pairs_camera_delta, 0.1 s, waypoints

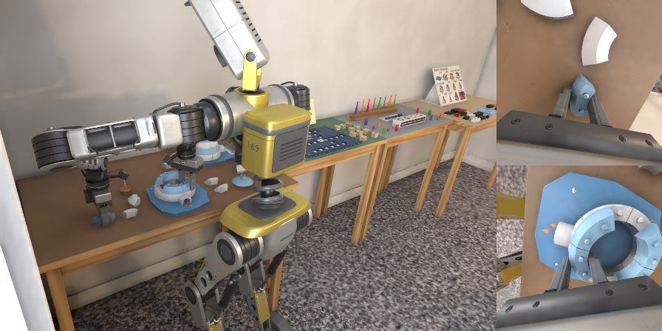R -227 75 1301, -5 90 43, -91 -22 36, 32. L -480 175 1157, -5 90 44, 54 40 -74, 31. Base. Camera 701, 5 -90 -44

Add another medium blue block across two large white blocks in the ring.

R: rotation rx=+0.0 ry=+0.5 rz=+0.3 grip=-5 | L: position x=+0 y=+0 z=+0 rotation rx=+0.1 ry=-0.2 rz=+0.1 grip=-5 | base forward=+1 left=+0 turn_left=+0.0
